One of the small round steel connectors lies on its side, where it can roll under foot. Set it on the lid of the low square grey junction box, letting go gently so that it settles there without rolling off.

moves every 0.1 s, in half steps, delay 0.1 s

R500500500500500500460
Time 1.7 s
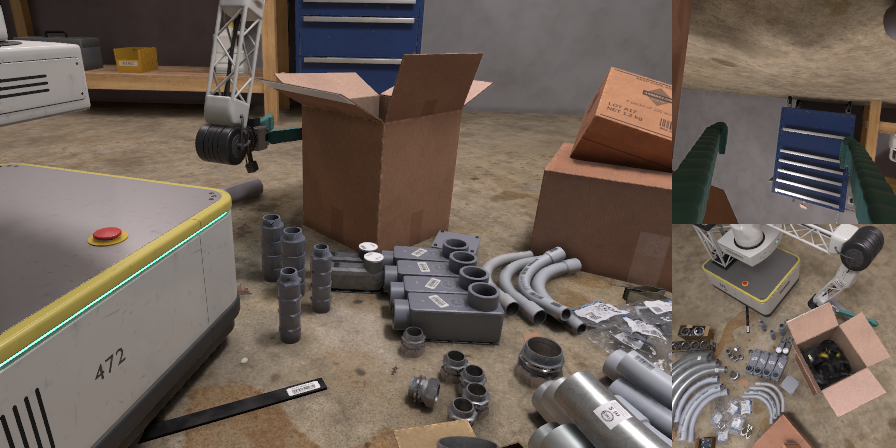C523 R471577624538507592407500538190e445446559

R489500494496502500460
R471500486488504500460
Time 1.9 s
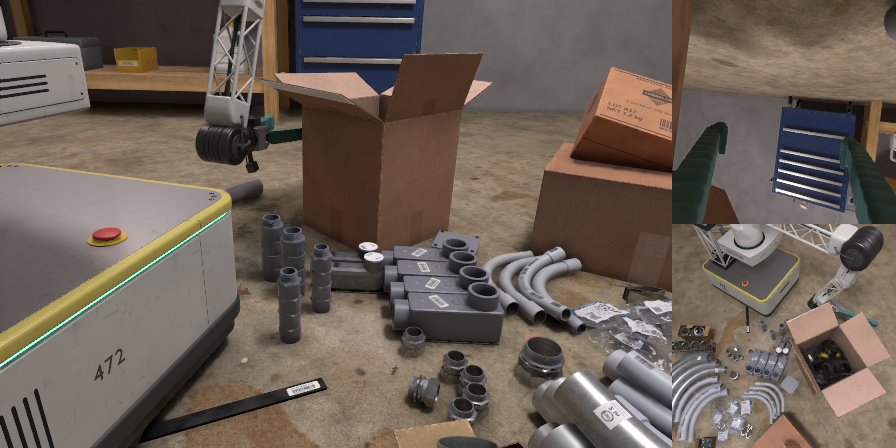C523 R472577623538507592408500538190e445446559

R450498475479506500500
R437498461470508500460
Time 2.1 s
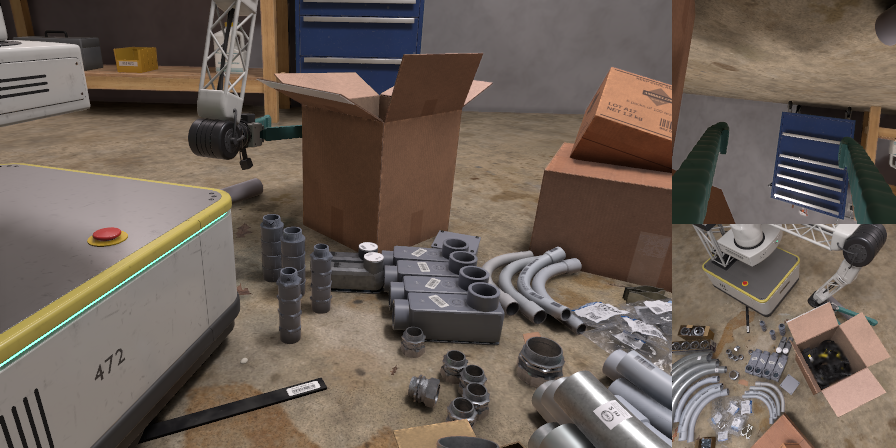C523 R467577621539512591408502539182e442443561

R428498449465512501460
R424498438462514502460
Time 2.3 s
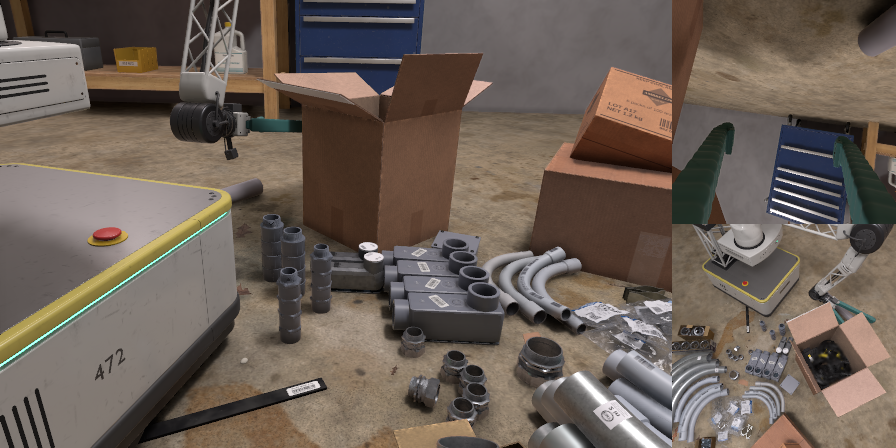C523 R460577617541522588409507541165e432435563

R428496424461516501460
R432494415462516499460
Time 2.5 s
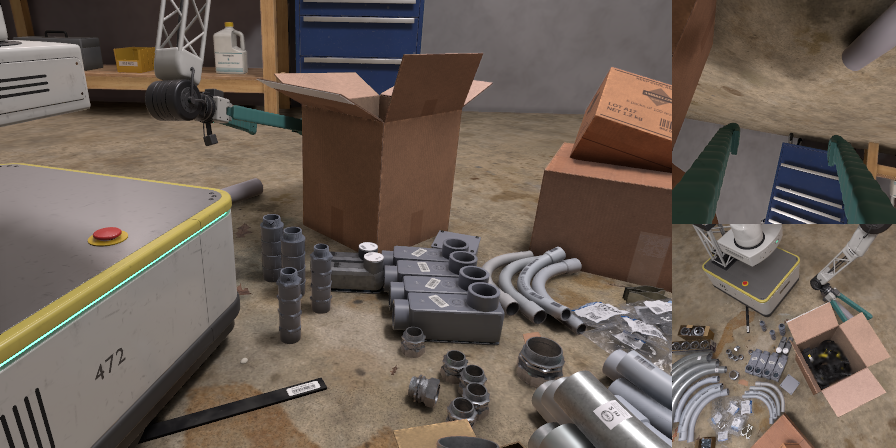C523 R452577610545533583411512543147e417424566

R441494408462518499460
R449492401461520501460
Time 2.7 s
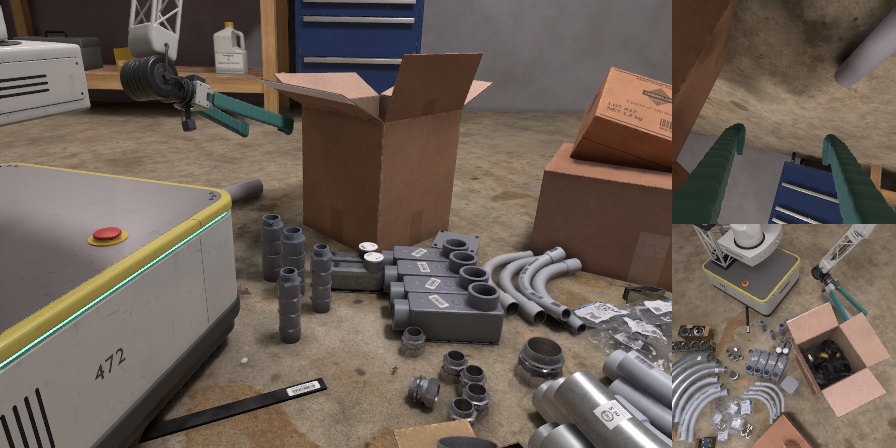C523 R445576601549543576413518546129e403412566

R460488394461520501460
R470484388459520500460
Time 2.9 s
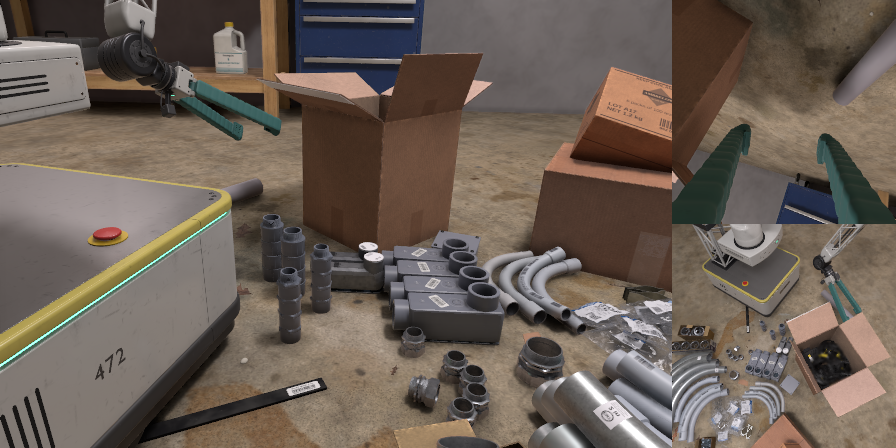C523 R440575591553552567416524548111e389401564

R483482386459520500460
R492476386461518501463
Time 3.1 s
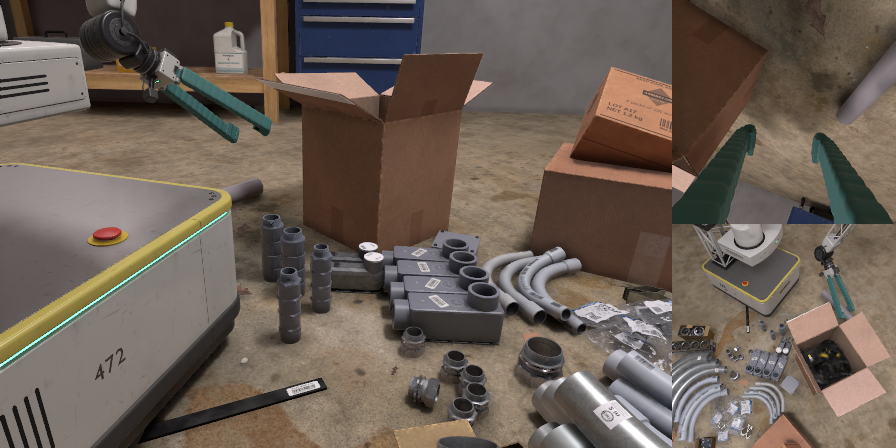C523 R438573579557560556419531549093e379390560

R501476386462516502500
R510474387461514501500
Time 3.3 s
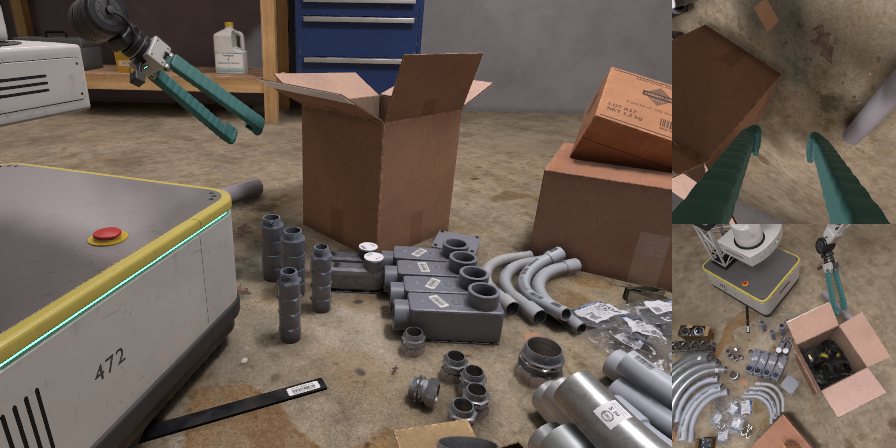C523 R437571567560567545421537549075e374379555

R518474389461512501500
R527474389462510502500
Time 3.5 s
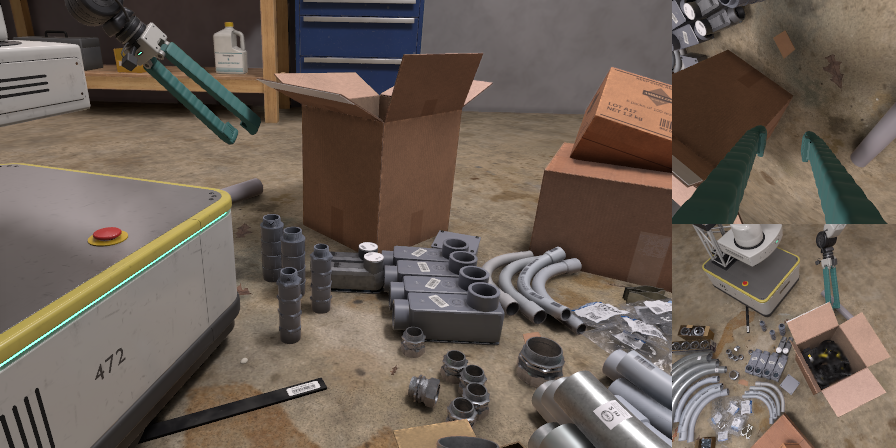C523 R438568555561572534423543547060e373369550

R537478390461508504500
R546480395461504504500
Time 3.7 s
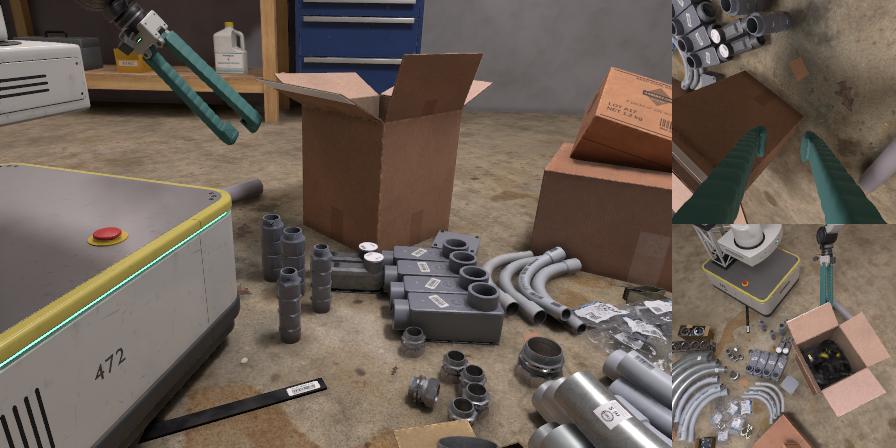C523 R441565543561576523424548543060e376361546

R553482399462500502500
R559484400464498503500
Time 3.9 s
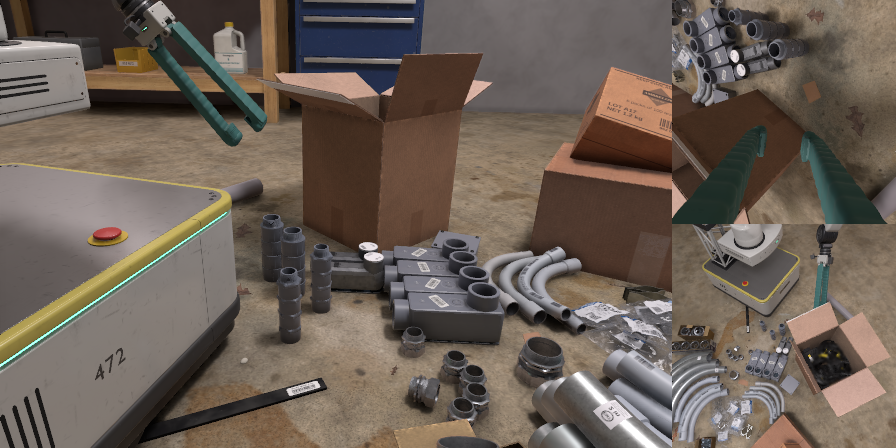C523 R446563533560579513423553536060e382354541

R563488402464496503500
R566492404464494503500
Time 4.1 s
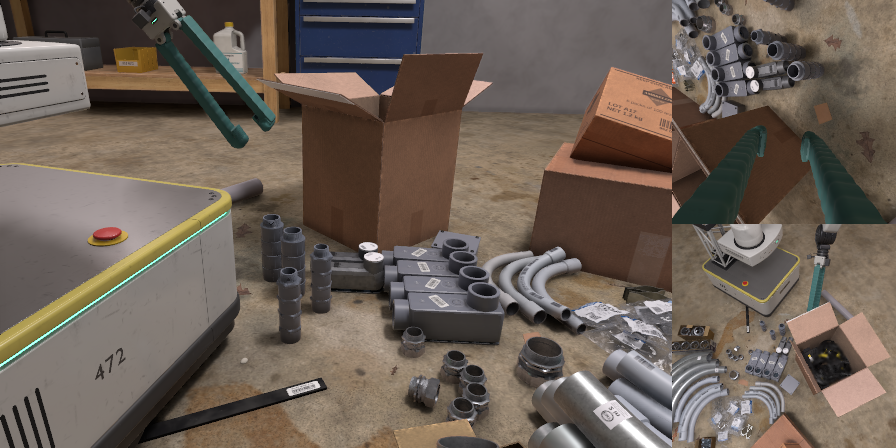C523 R453562522559581504422555528060e390350538

R568498405466494504500
R571500407469492503500
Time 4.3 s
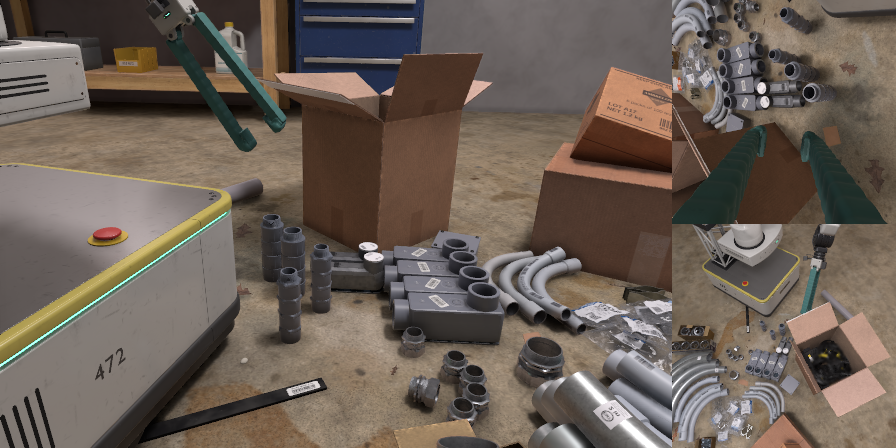C523 R460561512557582496420557519060e400348535

R571504409469490503500
R570508410468488505500
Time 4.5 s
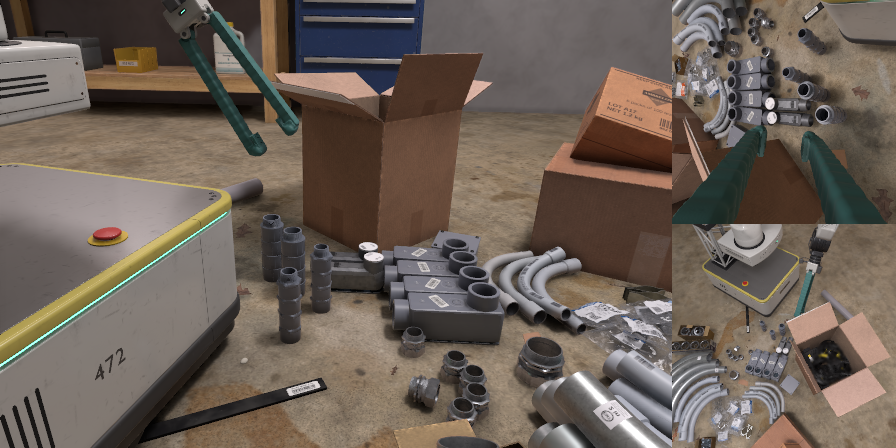C523 R467561502556582489418557510060e410347532

R570512410469486506500
R570516410470486504500
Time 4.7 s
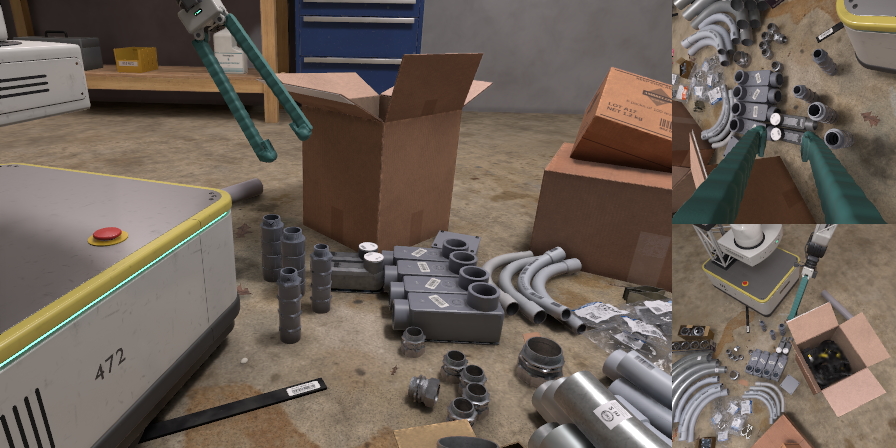C523 R475562493554582482416555499060e421348530

R568518409470484504500
R565522410471482507500
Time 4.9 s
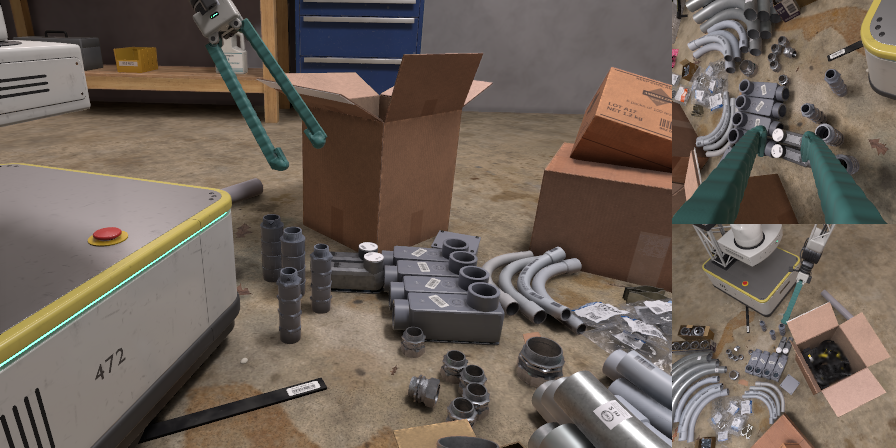C523 R482564483553582477415552489060e432350528

R565526410473482508500
R564530412473482508500
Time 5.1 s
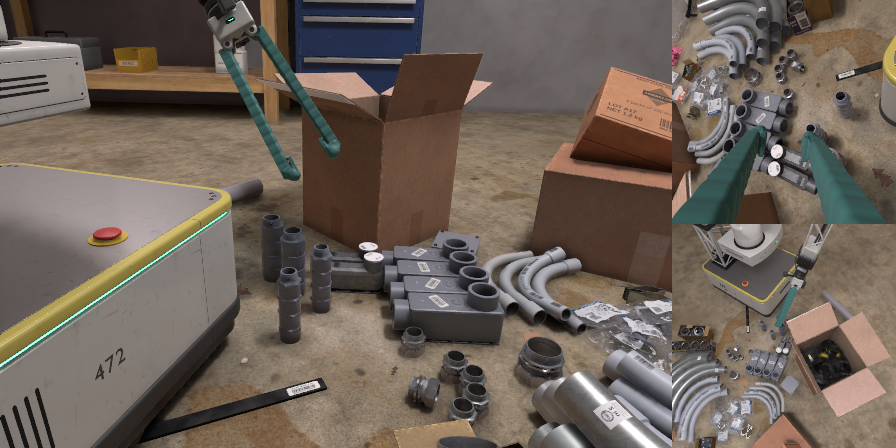C523 R489567473552581472414547478060e443354525

R563532414473480508500
R561536413475478509500
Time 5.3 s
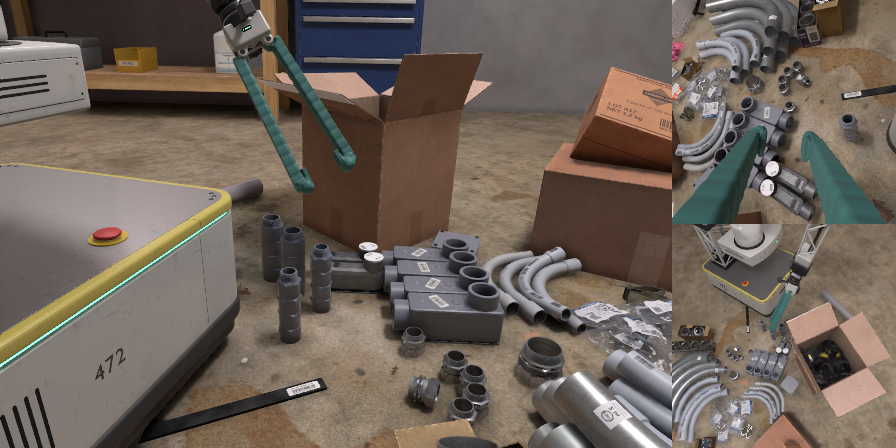C523 R496570464550580468415541468060e455358523

R559542414476478510500
R556546414476476510500
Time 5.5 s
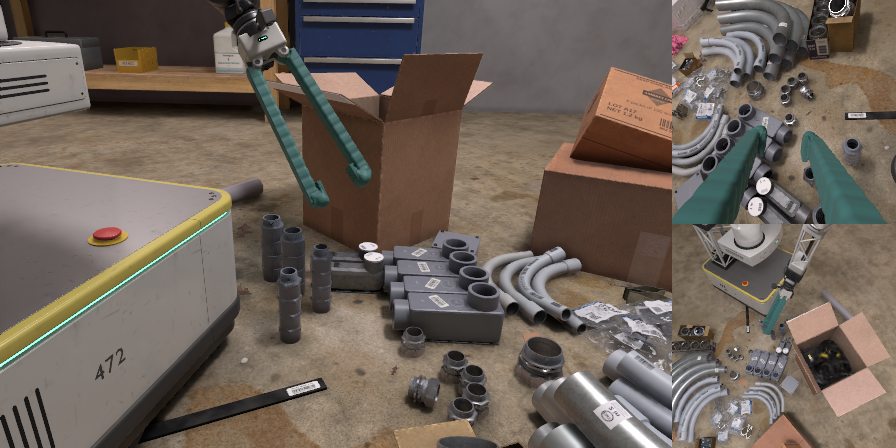C523 R502574455550580465416534457060e467364519

R553550415478474511500
R551554416481474510500
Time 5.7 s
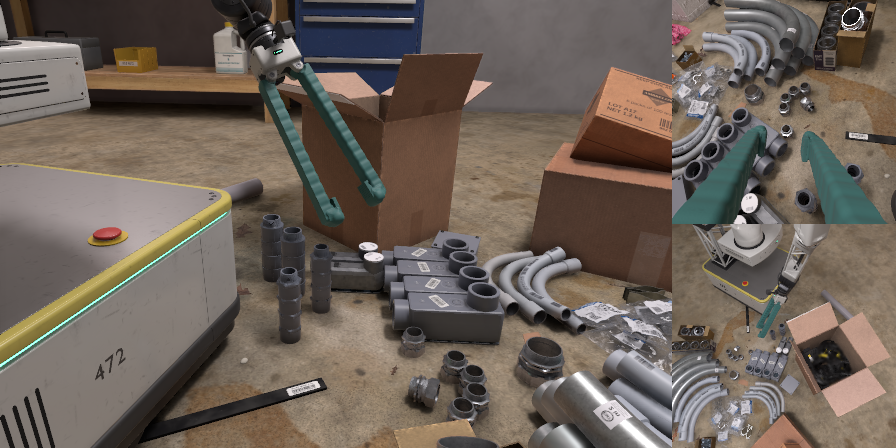C523 R508579446549579463419526447060e479371515

R548558417483474511500
R543562417483472511500
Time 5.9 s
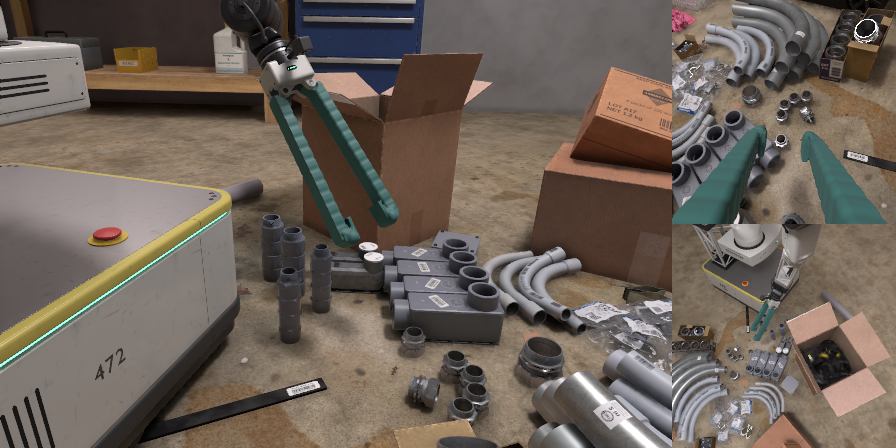C523 R514585436549579462423518439060e491379509

R538566418485470510500
R534570421488470509500
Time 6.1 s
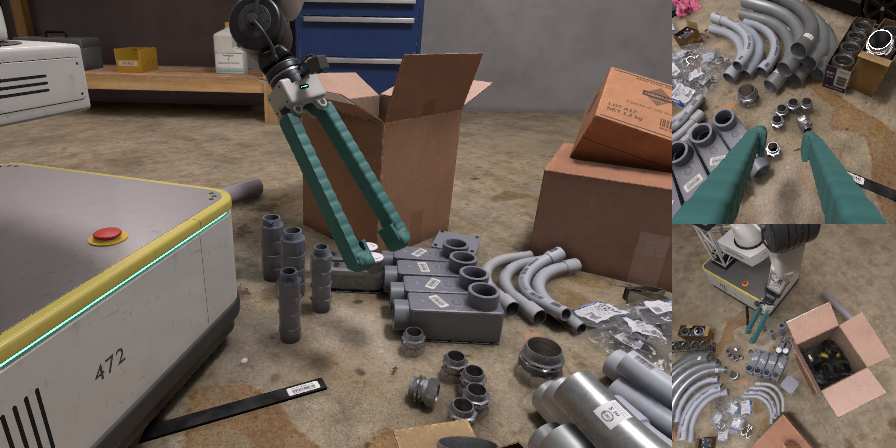C523 R518592427549579463429510430060e504388501

R526572423491470509500
R519570428494472506500
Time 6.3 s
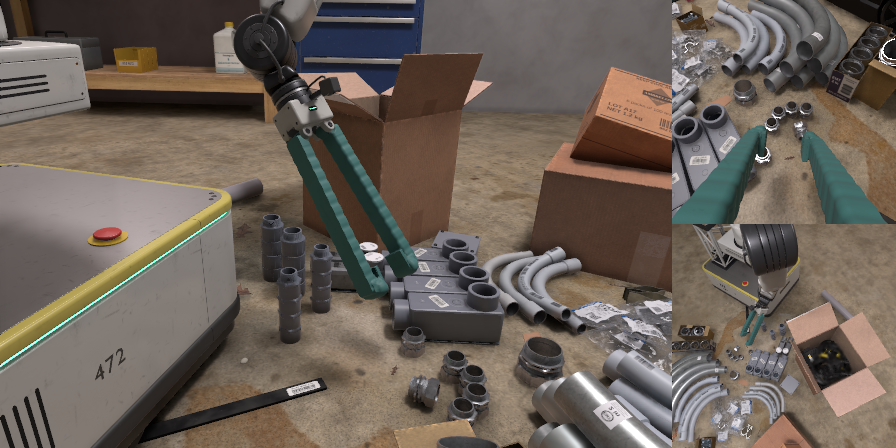C523 R522600419549579465437505422060e516399492

R514562437497476505500
R508554447498480504500
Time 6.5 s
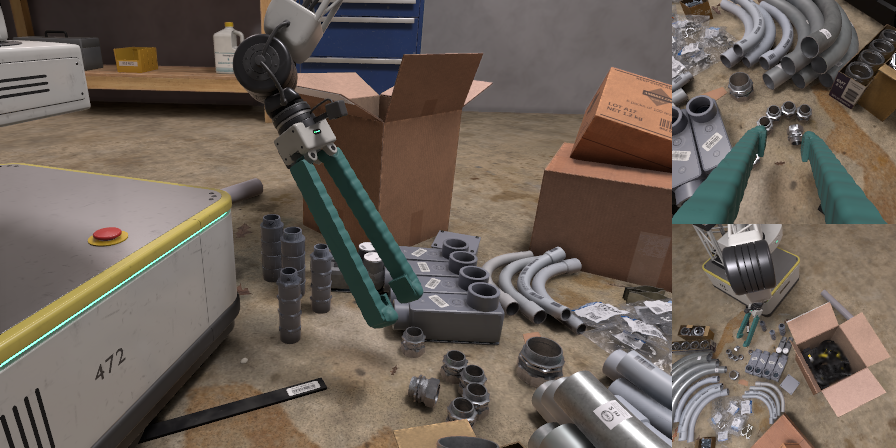C523 R524607412550580468445501417060e527410480

R508544461499486502500
R508534473500492500500
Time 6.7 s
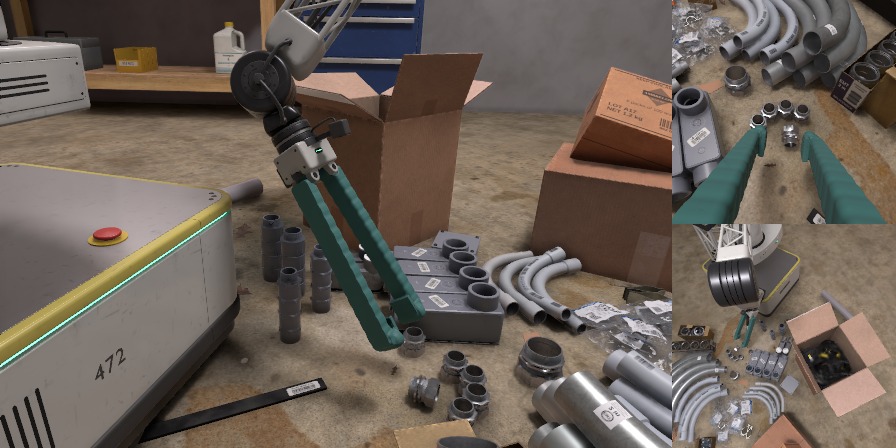C523 R524613406551581471450500413060e535419469

R509520484
hold
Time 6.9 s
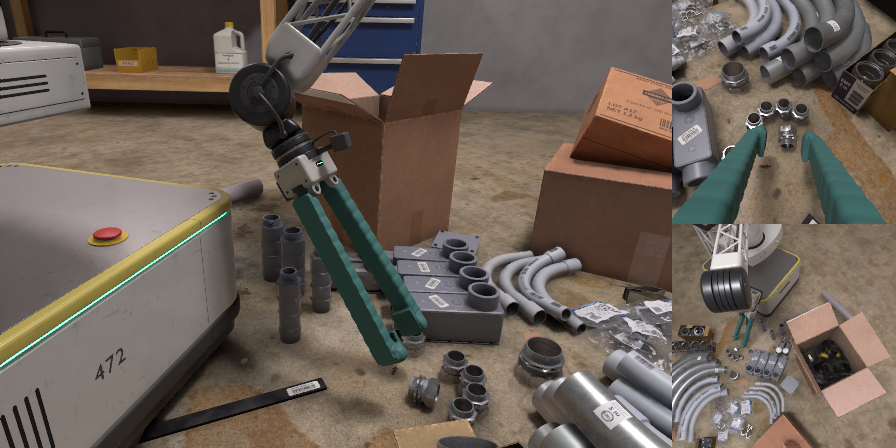C523 R525616404551581472452500412060e539424463

hold
hold
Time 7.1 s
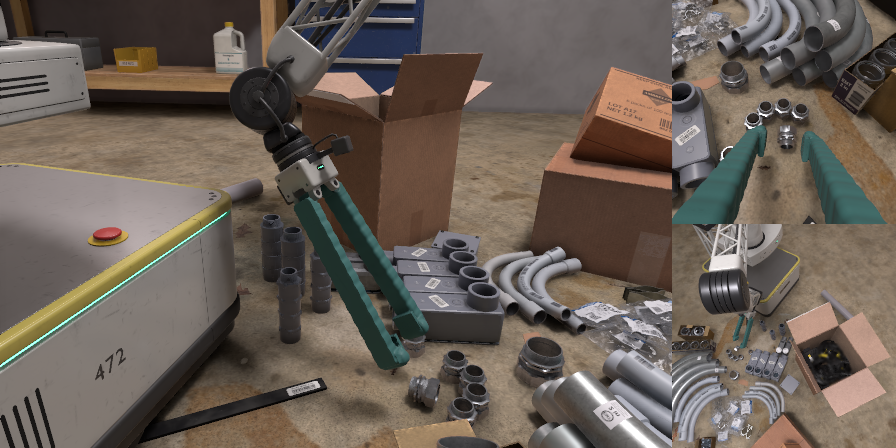C523 R526616404552581472452500412060e540426461

hold
R508514490
R515528481
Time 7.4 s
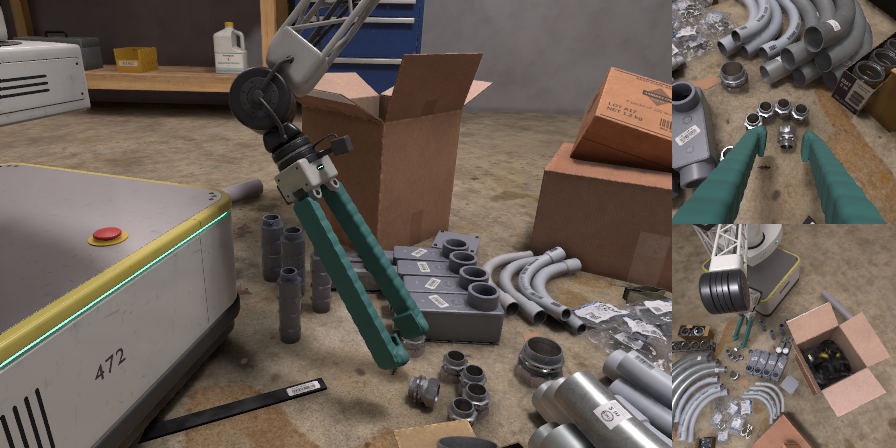C523 R526616404552581472452500412060e540426461

R523540478
R528542479
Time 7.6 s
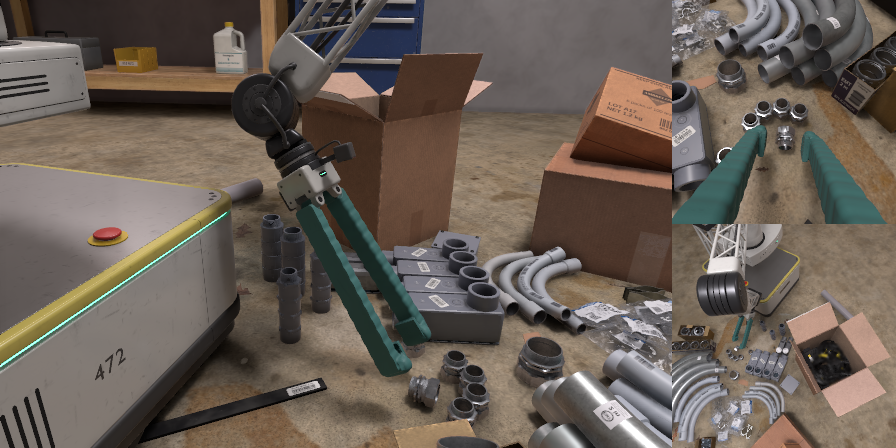C523 R527619402552581472452500412060e542429458

R526540482
R523534487
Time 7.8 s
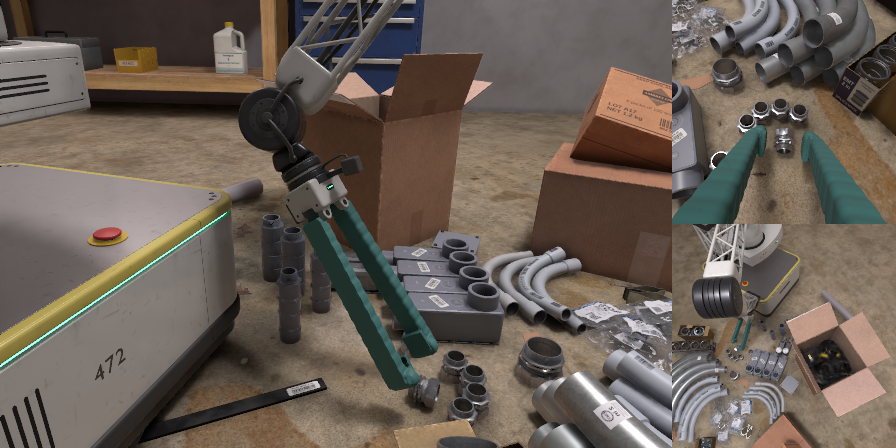C523 R530624399552581472452500412060e544432453

R518526492
R513520493500498500460
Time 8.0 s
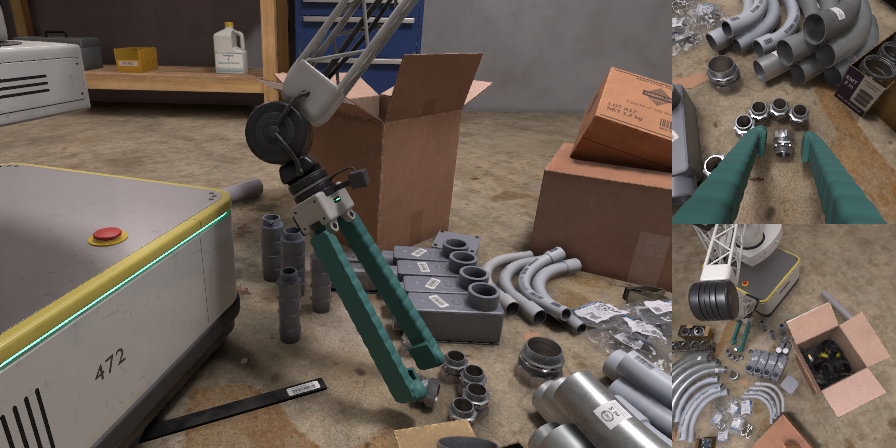C523 R533628398552581472452500412060e546435450

R507512495500498500460
R505508496500500500460
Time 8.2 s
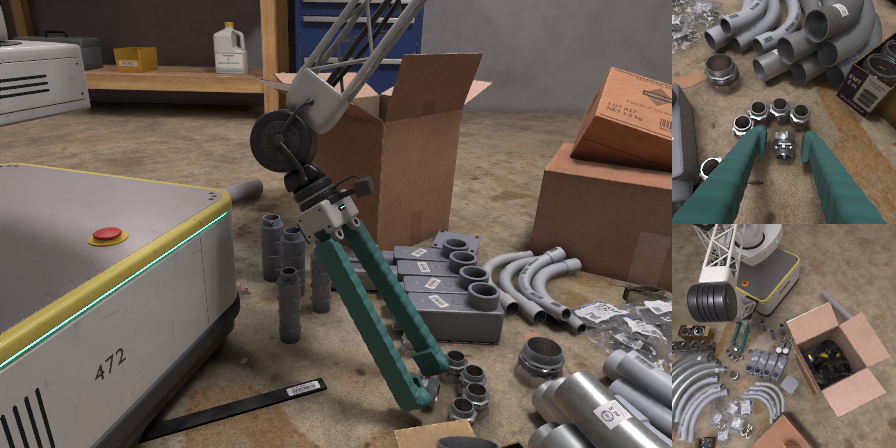C523 R534630397552581472453499412060e547437448

hold
hold
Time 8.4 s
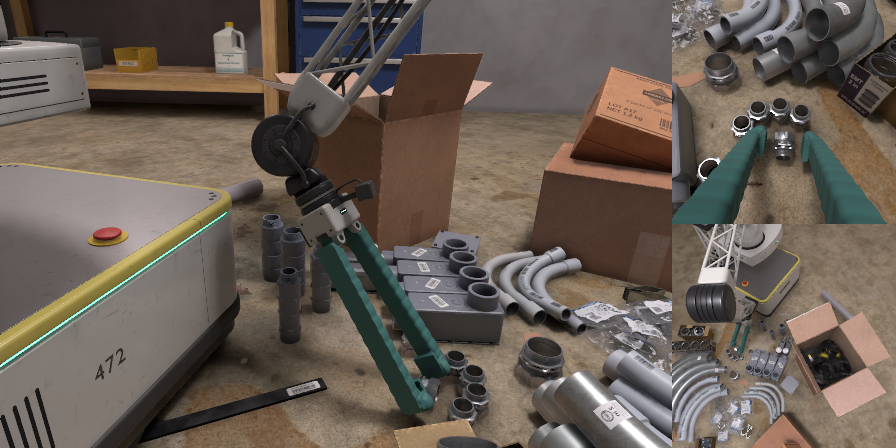C523 R535631397552581472453500412060e547438447

R500498500500500500460
R500500500500500500460
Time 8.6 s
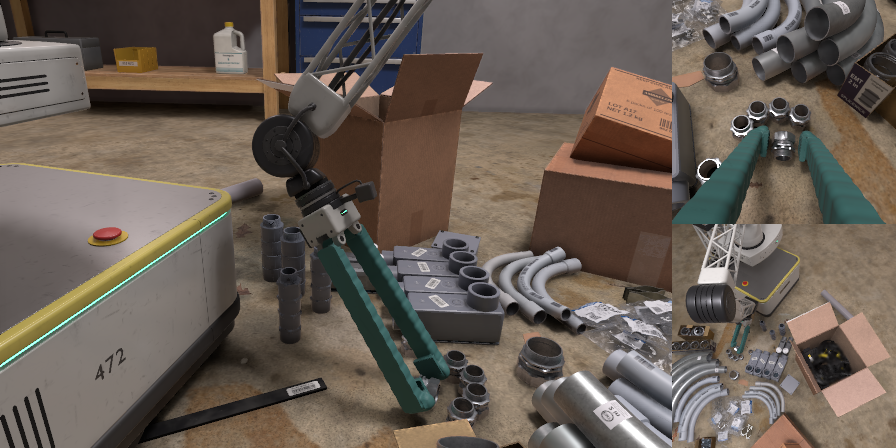C523 R535631397552581472453499412047e547438447

R500500500501500498460
hold
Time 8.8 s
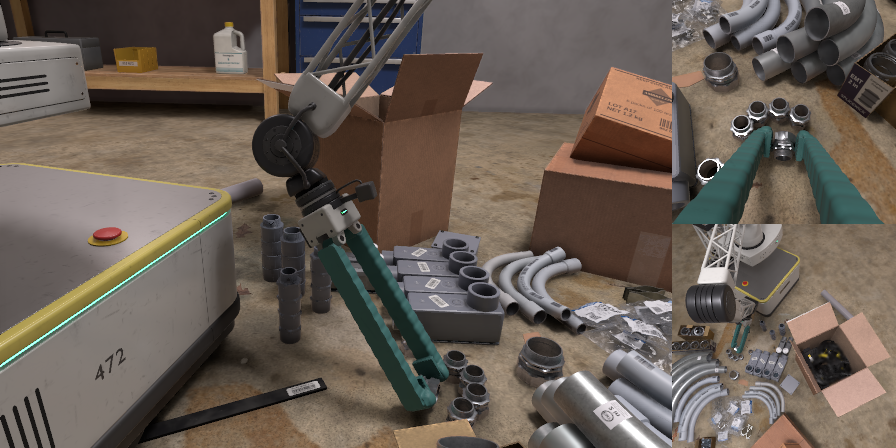C523 R535631397552581472453499412039e547438447

hold
hold
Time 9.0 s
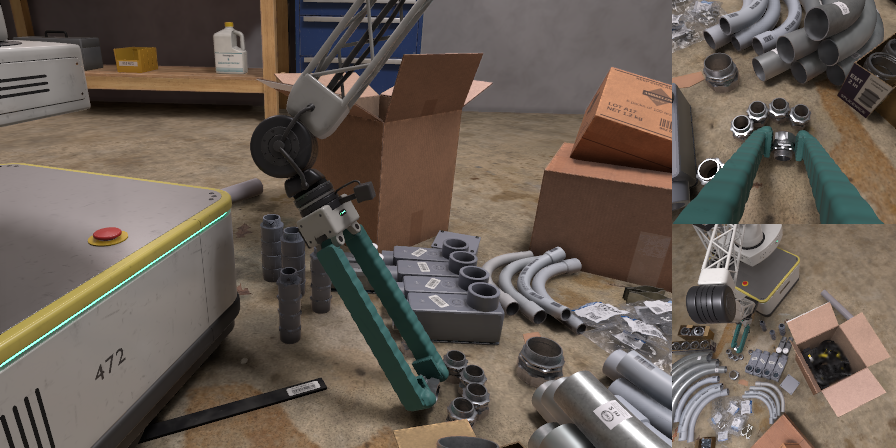C523 R535631397552581472453500412038e547438447

R500478504501498503500
R498454512501494503500
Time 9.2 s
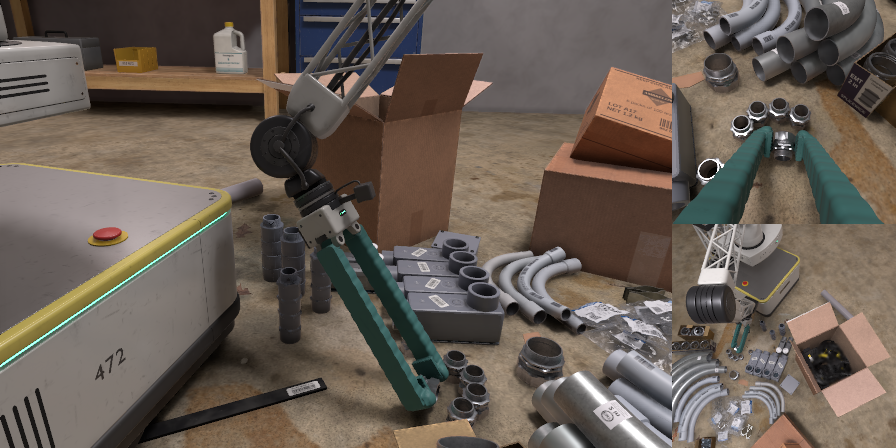C523 R535631397552581472453500412038e547438447

R497434530505486503500
R502426551507478504500
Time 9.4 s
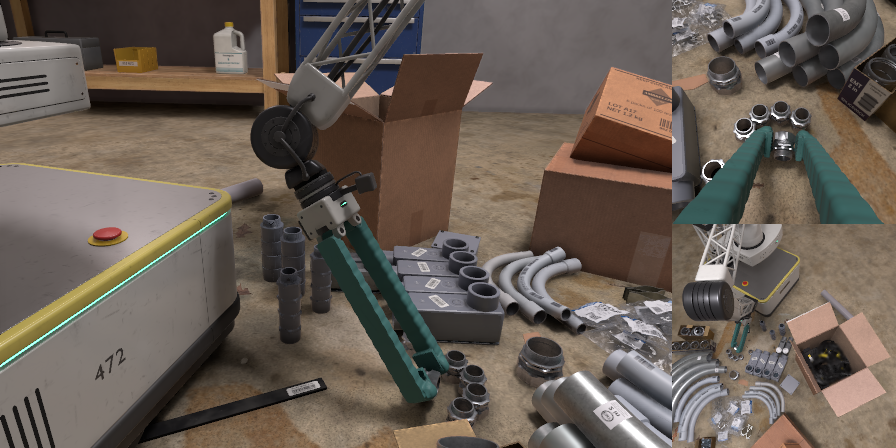C523 R534626398552581473454500411038e547433446

R512428570510470503500
R522436585514466503500
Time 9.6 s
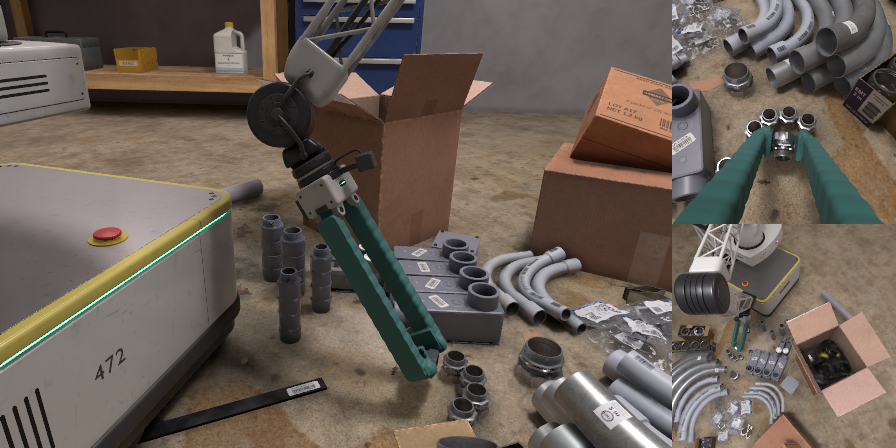C523 R534619403553582479461501408038e546423444

R532446595518464501500
R538454598518462501500
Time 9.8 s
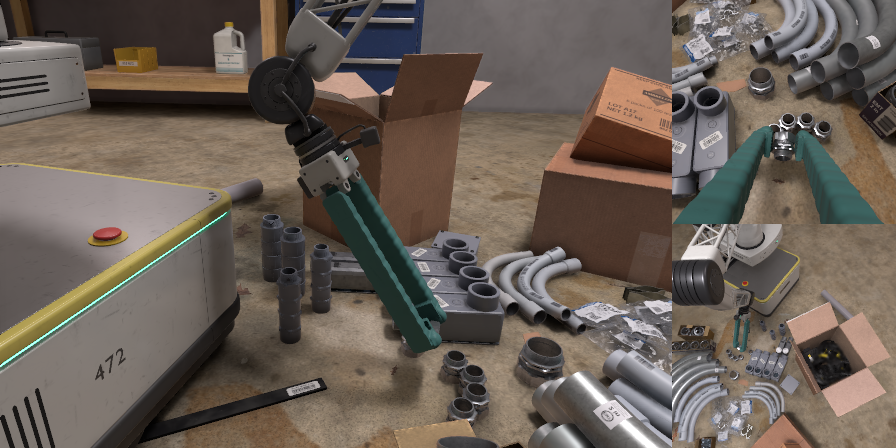C523 R537612412554584488472504404038e544414442

R539462599519462499500
R543466601519460499500
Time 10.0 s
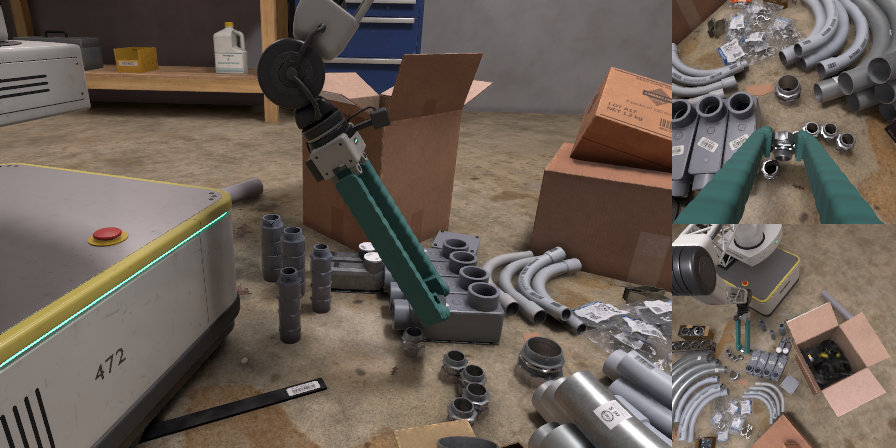C523 R540607422554584499484509402038e543405438

R543470601517460498500
R541472600515460497500
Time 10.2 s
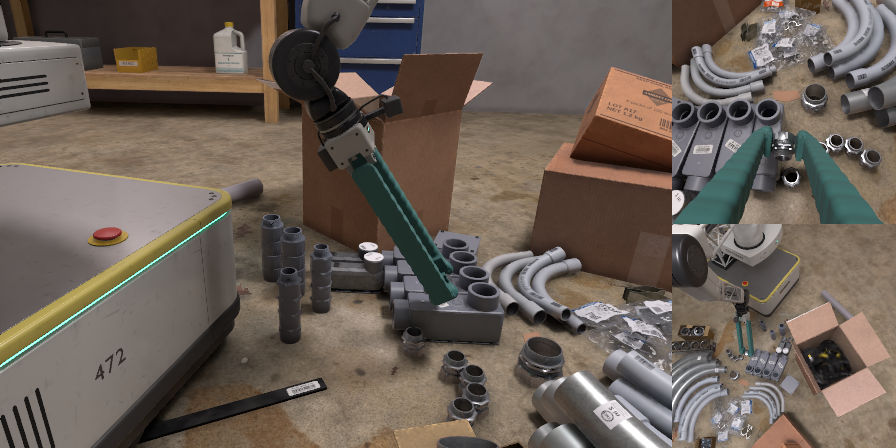C523 R545603433554584511498515401038e542399434

R538476598514460496500
R538478598514460496500
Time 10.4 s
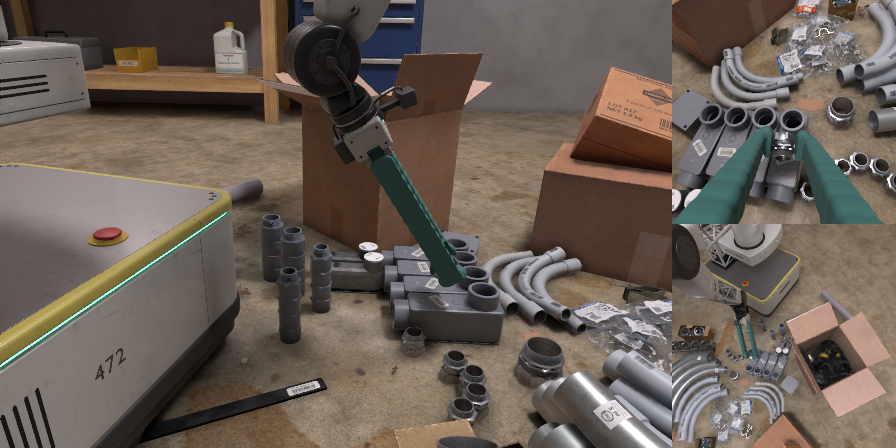C523 R549600443552582522511519402038e541394430

R535482594511460497500
R532484591509458496500
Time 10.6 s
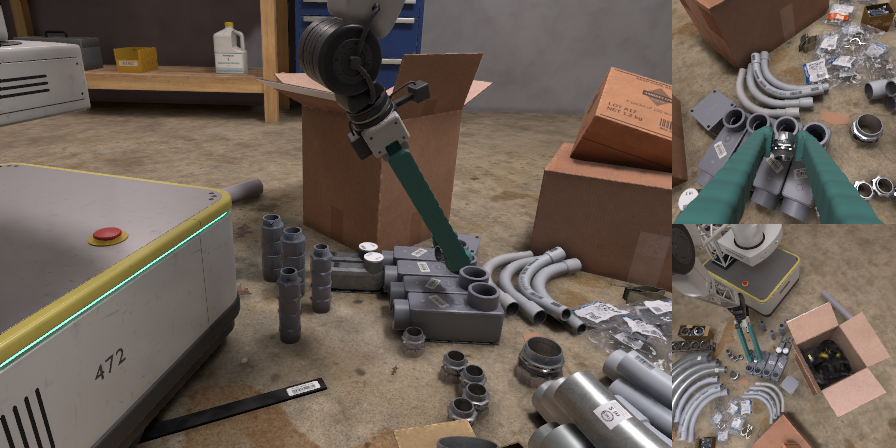C523 R553598454550581532525522406038e540391428

R530488587509458496500
R528492586507460495500
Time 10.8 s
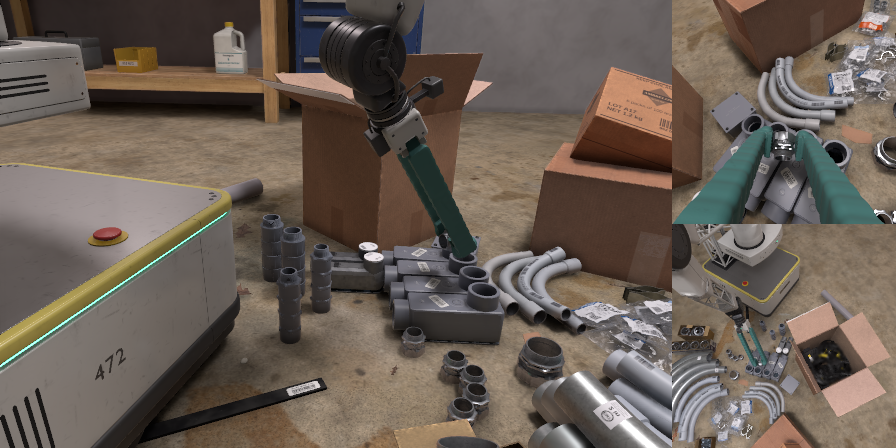C523 R556596463546579541539523411038e539388427

R526494582506460494500
R525498580504460493500
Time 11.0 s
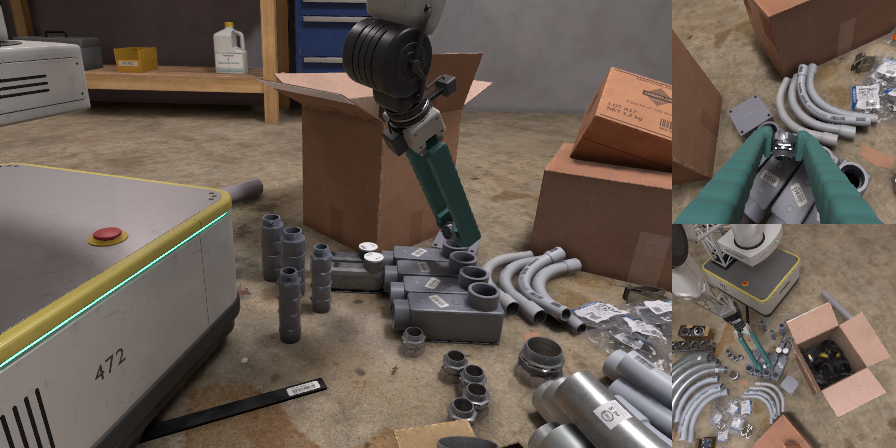C523 R559595472540578548551525418038e539387426

R525502575502460492500
R524506573502462492500
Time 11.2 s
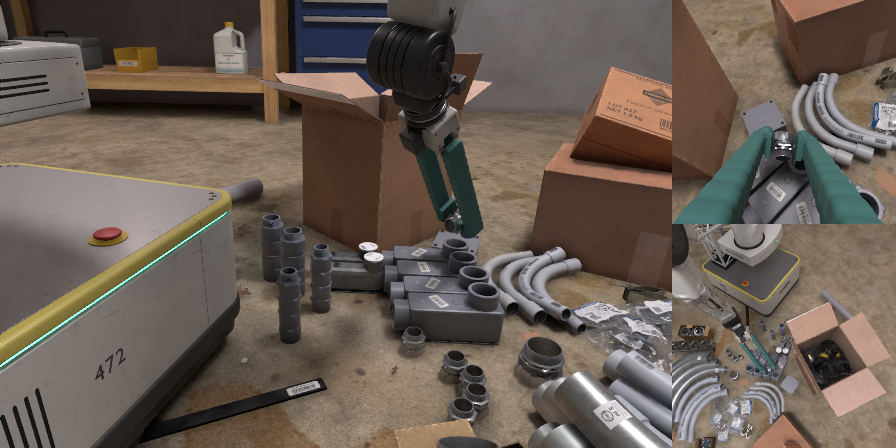C523 R562595481535576554563524426038e539386426

R521510571500462491500
R520514568500462488500
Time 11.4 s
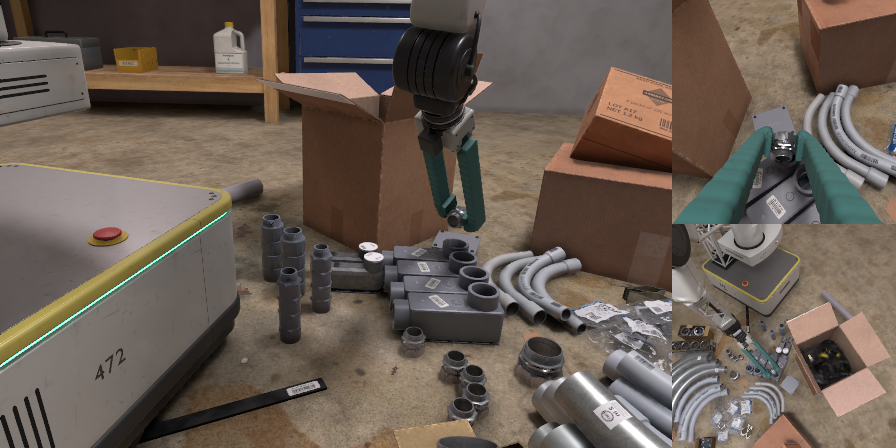C523 R564595489529575559574522436038e539387427

R520518563498462487500
R519522561497464489500
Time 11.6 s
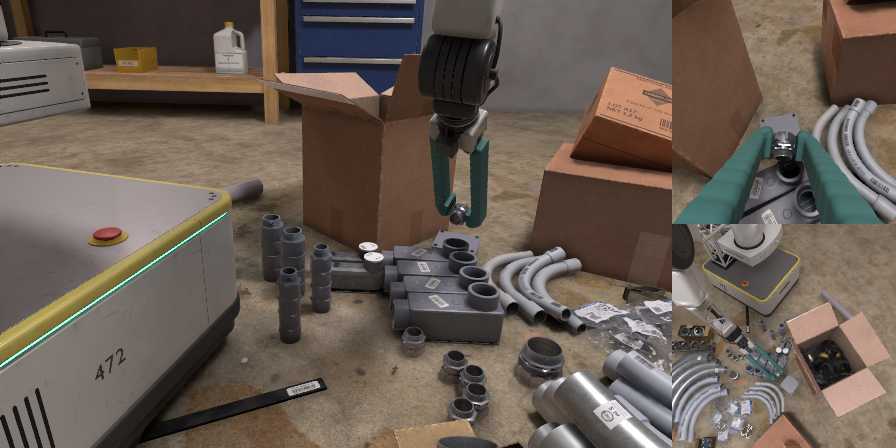C523 R566597496523575562583519447038e539389430

R517526560494464490500
R517532557492466489500
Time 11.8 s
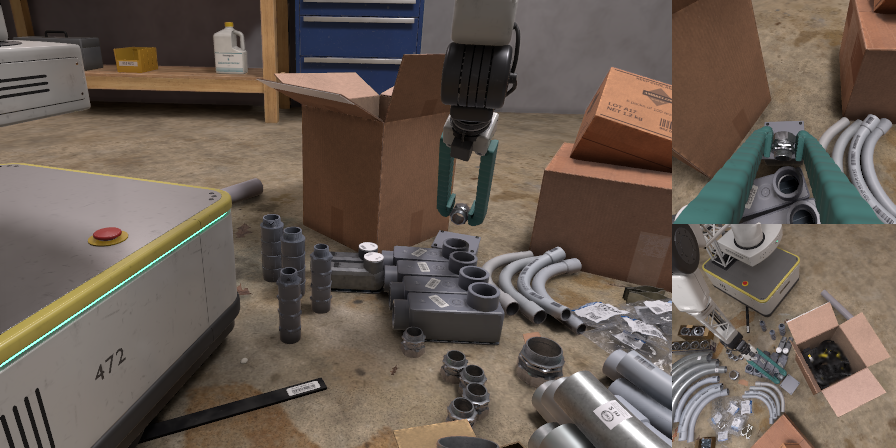C523 R569599503517575564590515459038e540392433

R515538552491468488500
R513540546491470488500
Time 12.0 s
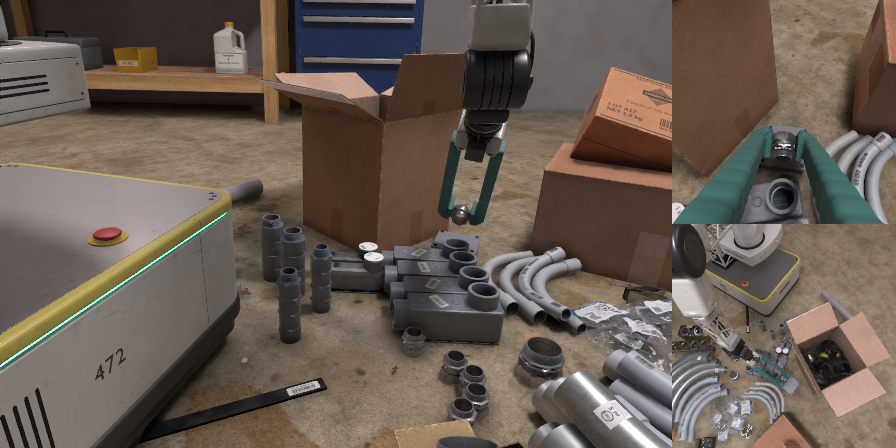C523 R570603509511576564595511471038e540395437

R509542537491474488500
R506544531491480491500
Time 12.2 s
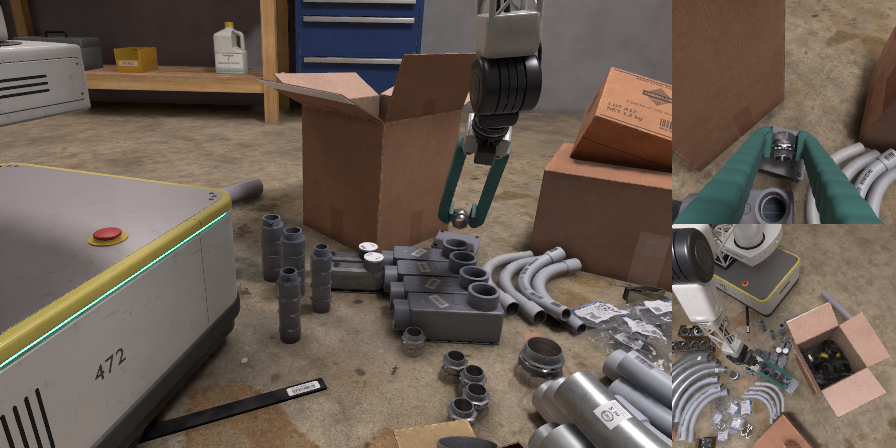C523 R572607514506578562598506482038e540399441

R502540522495488493500
R503530511496494495500
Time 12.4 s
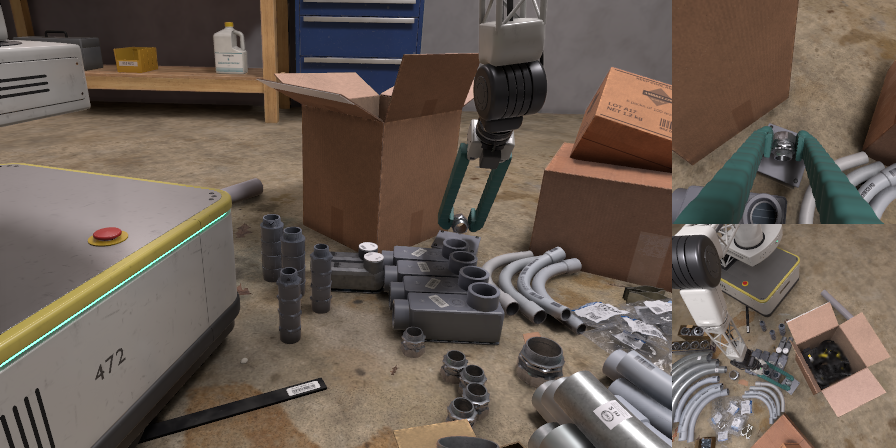C523 R572612517504580560600502491038e540402445

R500518504
R499506502
